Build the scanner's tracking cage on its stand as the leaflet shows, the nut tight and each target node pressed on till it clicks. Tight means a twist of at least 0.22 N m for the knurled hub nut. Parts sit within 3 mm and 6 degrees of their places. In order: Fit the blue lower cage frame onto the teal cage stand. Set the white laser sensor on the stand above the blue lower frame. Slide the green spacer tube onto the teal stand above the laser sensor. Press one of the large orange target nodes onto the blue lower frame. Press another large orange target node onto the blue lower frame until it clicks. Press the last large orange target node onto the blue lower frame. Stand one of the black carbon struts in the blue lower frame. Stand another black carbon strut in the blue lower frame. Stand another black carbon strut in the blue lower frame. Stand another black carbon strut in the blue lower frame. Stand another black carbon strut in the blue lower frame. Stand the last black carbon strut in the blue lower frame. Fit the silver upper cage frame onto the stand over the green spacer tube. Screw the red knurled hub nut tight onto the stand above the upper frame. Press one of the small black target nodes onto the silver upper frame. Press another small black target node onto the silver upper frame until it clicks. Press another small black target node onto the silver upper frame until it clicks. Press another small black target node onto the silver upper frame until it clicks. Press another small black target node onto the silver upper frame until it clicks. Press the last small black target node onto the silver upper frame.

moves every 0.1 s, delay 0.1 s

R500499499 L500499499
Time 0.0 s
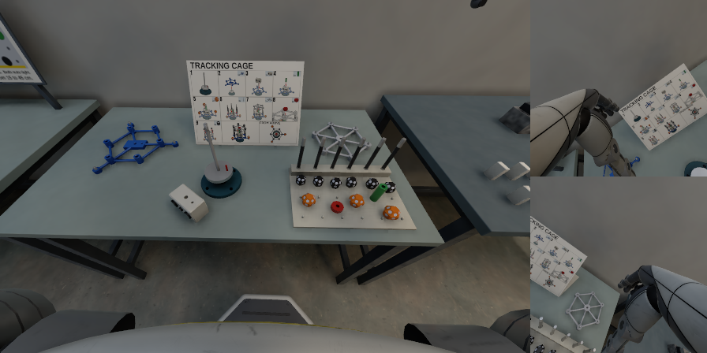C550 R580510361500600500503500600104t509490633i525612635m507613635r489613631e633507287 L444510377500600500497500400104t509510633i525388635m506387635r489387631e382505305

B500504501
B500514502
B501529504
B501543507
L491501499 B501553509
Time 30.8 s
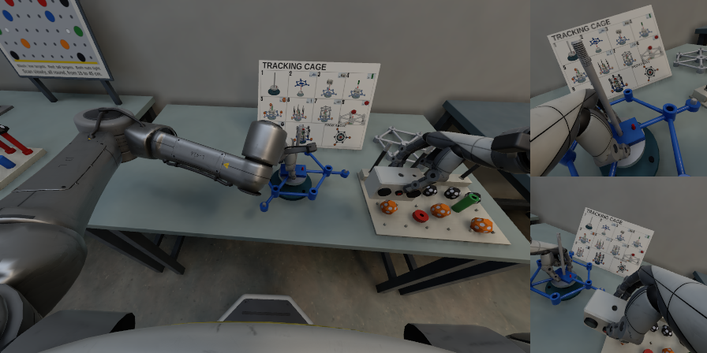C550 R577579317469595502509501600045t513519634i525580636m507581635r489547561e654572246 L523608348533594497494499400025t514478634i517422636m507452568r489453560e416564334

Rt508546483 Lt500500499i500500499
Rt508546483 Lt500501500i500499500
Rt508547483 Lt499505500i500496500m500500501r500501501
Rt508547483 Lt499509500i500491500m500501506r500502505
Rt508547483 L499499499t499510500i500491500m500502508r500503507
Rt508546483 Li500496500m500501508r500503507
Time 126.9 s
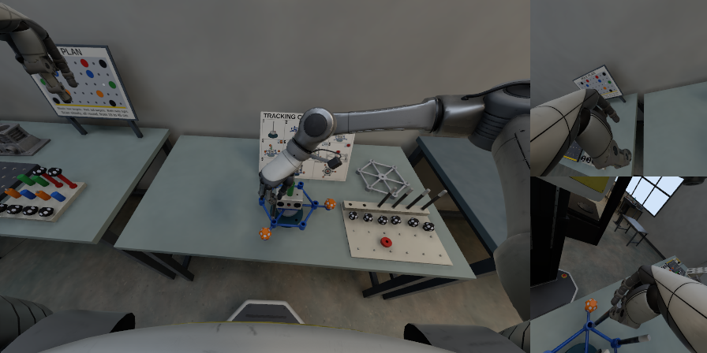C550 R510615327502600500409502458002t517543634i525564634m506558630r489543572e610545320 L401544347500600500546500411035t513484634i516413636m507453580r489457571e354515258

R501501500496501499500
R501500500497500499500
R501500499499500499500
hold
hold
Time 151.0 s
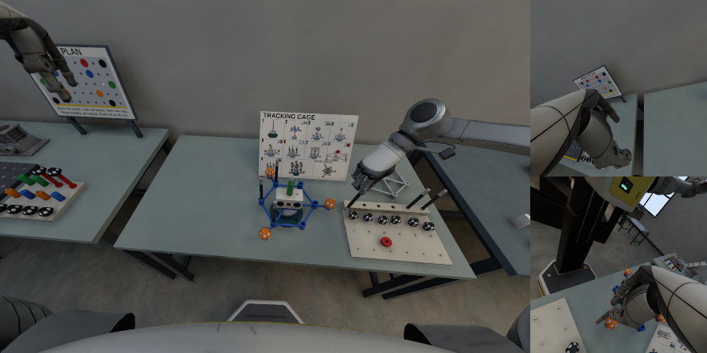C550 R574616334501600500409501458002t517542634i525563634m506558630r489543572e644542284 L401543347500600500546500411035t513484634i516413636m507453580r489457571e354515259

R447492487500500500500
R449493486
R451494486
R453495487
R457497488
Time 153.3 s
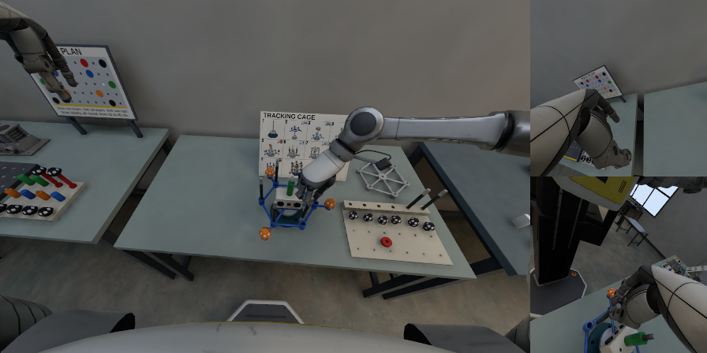C550 R536614325503600499409502458002t517542634i525563634m506558630r489543572e630544304 L401544347500600500546500411035t513484634i516413636m507453580r489457571e354515259

R501500499497500497500
hold
hold
hold
R500503499500500499500
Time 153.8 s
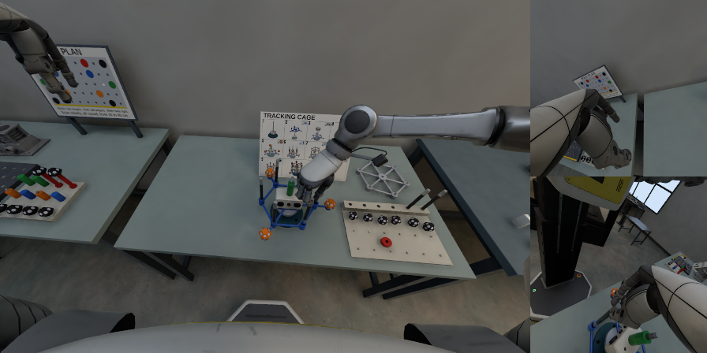C550 R536615325507600495409504458002t517542634i525563634m506558630r489543572e629544306 L401544347500600500546500411035t513484634i516413636m507453580r489457571e354515258

R499507498499500499500
R499509498
R500510499
R501510499
R501510498
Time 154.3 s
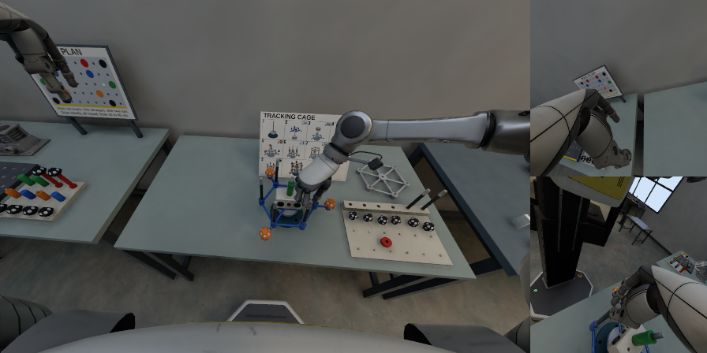C550 R536619325508600494409504458002t517542634i525563634m506558630r489543572e628546307 L401544347500600500546500411035t513484634i516413636m507453580r489457571e354515258

R501509499
R500508499
R500505499
R500503499
hold
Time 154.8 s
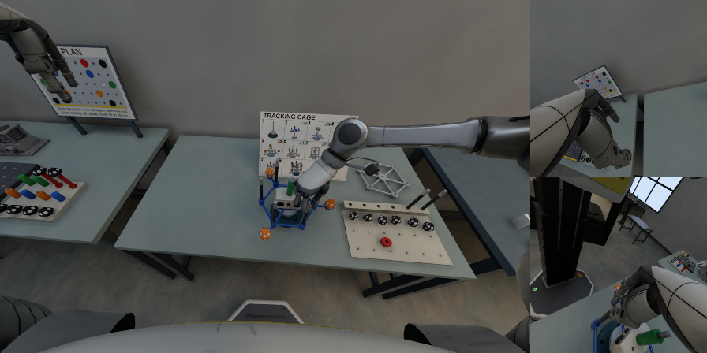C550 R536623325508600494409504458001t517542634i525563634m506557630r489543572e627549307 L401544347500600500546500411035t513484634i516413636m507453580r489457571e354515258

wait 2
Rt500502499i500498499m500499500
R501500499t500499500i500499500m500499500
Ri500501500m500501500
hold
R501499498t500500499i500502500m500502500
Rt500499500m500502500
R501499499t499495500i500505500m500507501
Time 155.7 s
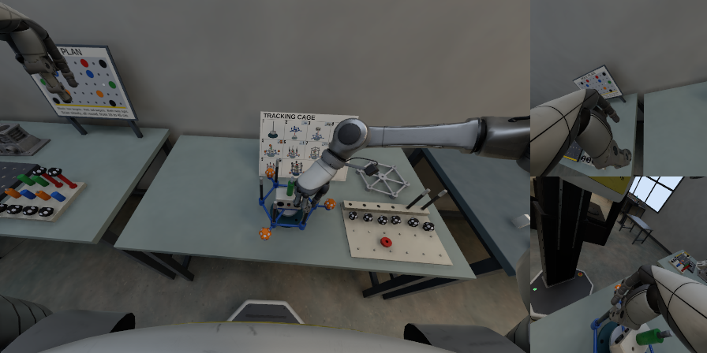C550 R536623325508600494409504458005t517541634i526565634m506558630r489543572e627549307 L401544347500600500546500411035t513484634i516413636m507453580r489457571e354515258

Rt498489500i500511501m500515504
Ri500509501m501513504
Ri500504501m501507504
hold
Ri500498500m500499501
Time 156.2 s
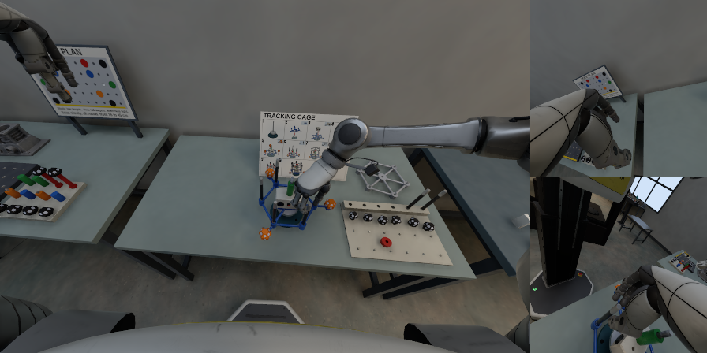C550 R536623325508600494409504458028t515530634i526574635m507573635r489543572e627549307 L401544347500600500546500411035t513484634i516413636m507453580r489457571e354515258

R500498499i500498500
R501490499i500498500m500499500
R502480499
R506468500
R513460501
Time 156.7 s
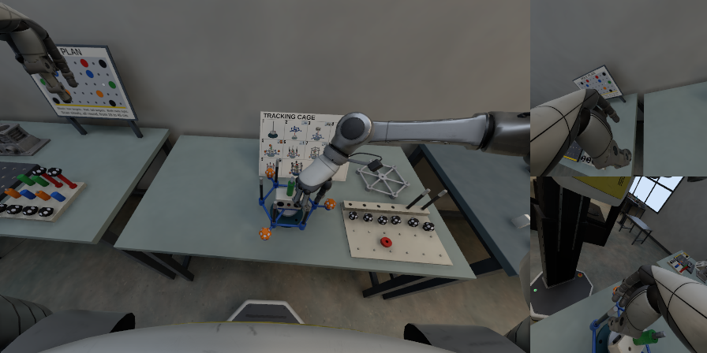C550 R537616325507600495409505458026t515529634i526572635m507572635r489543572e629544306 L401544347500600500546500411035t513484634i516413636m507453580r489457571e354515258

R524461504
R535469506500500501500
R546482509
R553493510501500501500
R556503511
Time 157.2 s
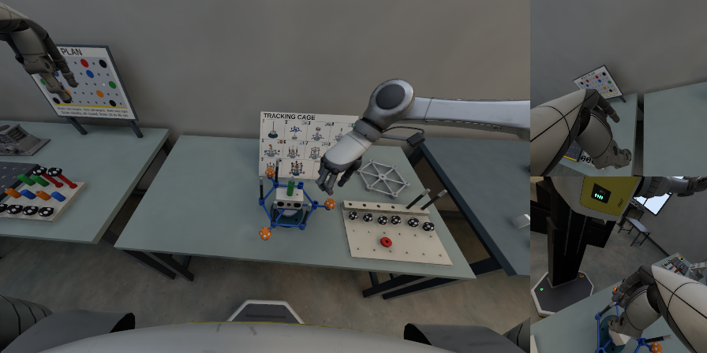C550 R555602329506600496409503458026t515529634i526572635m507572635r489543572e639537293 L401544347500600500546500411035t513484634i516413636m507453580r489457571e354515259

R556509511
R556514511500500500500
R555516511501500501500e510502482
R555516510
R555515510
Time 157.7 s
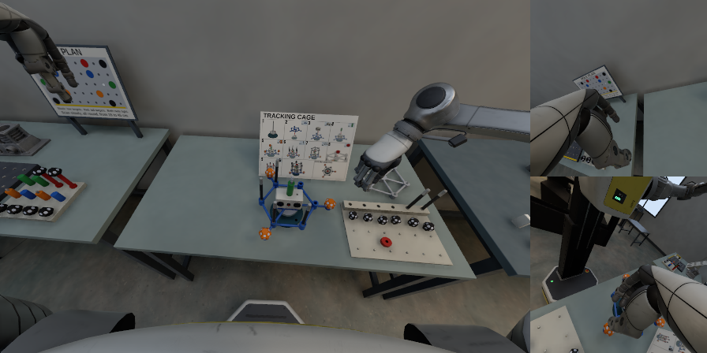C550 R583609335503600497409502458026t515529634i526572635m507572635r489543572e646538281 L401544347500600500546500411035t513484634i516413636m507453580r489457571e354515259

R555515510500500500500
R555516511501500500500
R555516511501500500500
R555516510501500500500
R554516510
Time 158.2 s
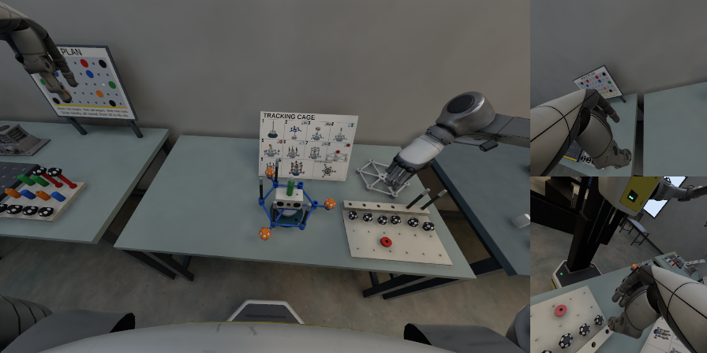C550 R612616341501600498409500459026t515529634i526572635m507572635r489543572e648542277 L401544347500600500546500411035t513484634i516413636m507453580r489457571e354515259

R555516510501499500500
R554515511
R553515510501500500500
R548514509
R542513508
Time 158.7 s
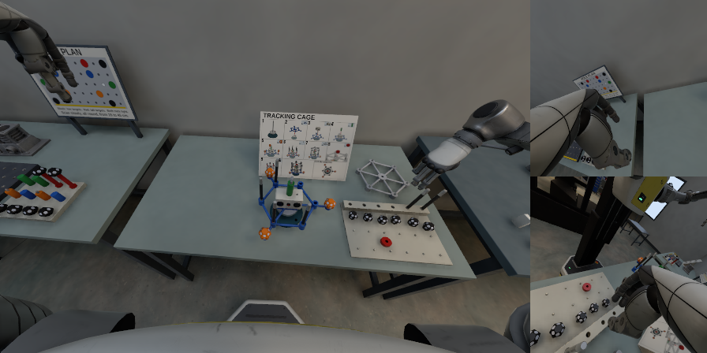C550 R639624347498600499409498458026t515529634i526572635m507572635r489543572e645551283 L401544347500600500546500411035t513484634i516413636m507453580r489457571e354515259

R530509506
R518506503
R509503501
R504501500501500499500
hold
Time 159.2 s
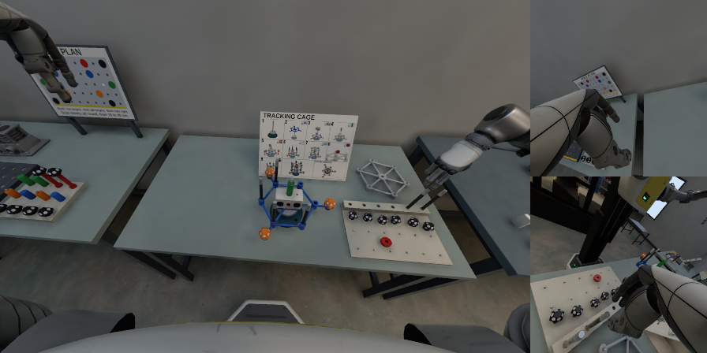C550 R649627349499600500409499458026t515529634i526572635m507572635r489543572e642556288 L401544347500600500546500411035t513484634i516413636m507453580r489457571e354515258

hold
hold
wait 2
R498499498
hold
hold
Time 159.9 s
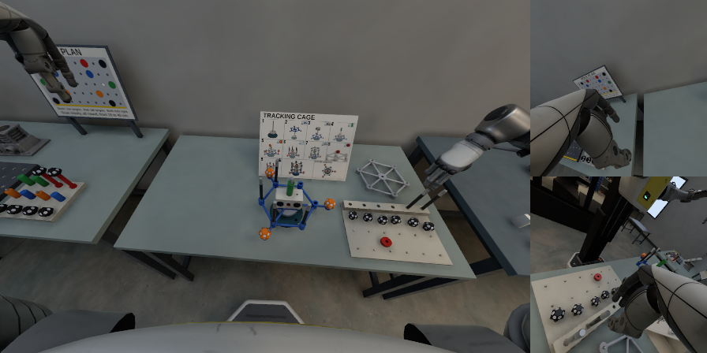C550 R649627349500600500409500458026t515529634i526572635m507572635r489543572e642555287 L401544347500600500546500411035t513484634i516413636m507453580r489457571e354515259

R499499499
hold
R499500499
R500505498
R500511498
R500517498
